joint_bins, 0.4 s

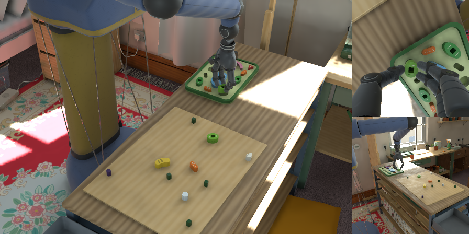R joints 96 12 -114 107 -67 0 31, 641 74 60, -1 0 -100, -89 46 1, 28, tips 0 -25 176, 15 25 178, -15 25 178. Torso joints 788. Base. Camera 1455 -1329 1185, -47 62 -63, 79 61 1

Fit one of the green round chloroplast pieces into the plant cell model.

126 127 127 126 129 127 128 21 128 128 128 128 128 128 128 128 128 128 128 128 128
